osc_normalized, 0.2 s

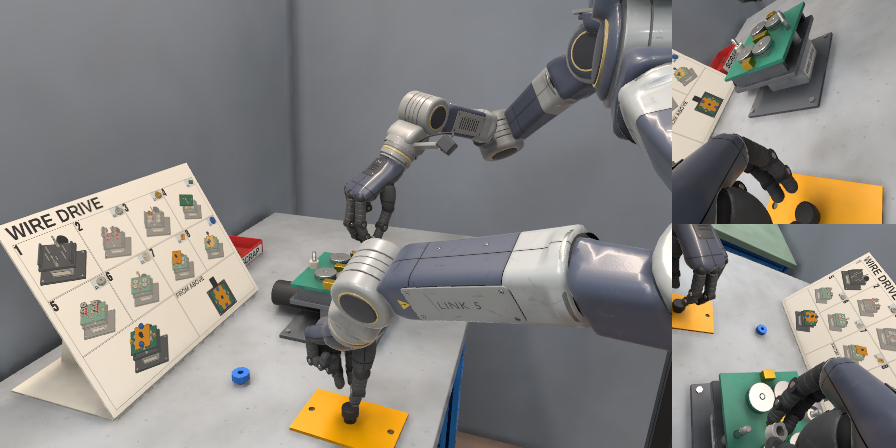R 432 -15 170, 0 0 -100, 65 76 0, 8, tips 15 35 123, 24 58 125, 7 58 125, -10 43 56, -22 42 51. L 374 259 60, 0 0 -100, -61 79 0, 24, tips 15 -28 124, 24 -67 126, 6 -67 125, -10 -40 66, -21 -39 60. Base. Camera 190 797 486, 34 -88 -33, -93 -35 0

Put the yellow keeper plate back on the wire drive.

[-0.055, 0.060, -0.075, 0.000, 0.000, 0.000, 1.00, 0.000, 0.000, 0.000, 0.000, 0.000, 0.000, 0.000, 0.000, 0.000, 0.000, 0.000, 0.000, 0.000, 0.000, 0.000, -0.001, 0.002, 0.000, 0.000, 0.000, 0.000, 0.50, 0.000, 0.000, 0.000, 0.000, 0.000, 0.000, 0.000, 0.000, 0.000, 0.000, 0.000, 0.000, 0.000, 0.000, 0.000, 0.000, 0.000, 0.000]
